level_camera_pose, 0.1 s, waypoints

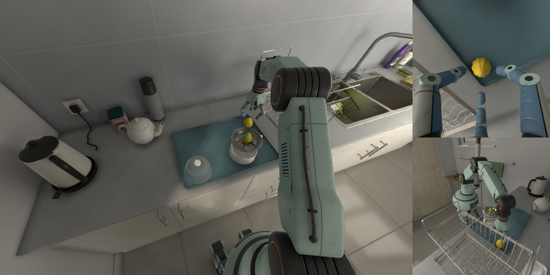R 250 578 645, 0 100 1, -72 0 69, 64, tips 0 -40 147, 34 20 147, -35 20 147. Base. Camera 675, 0 77 63, 100 0 0
R563644411500600501428500569064t500500500i500500500m500500500 B500500500

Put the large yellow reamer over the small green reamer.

R563647414500600500428500569062t500501500
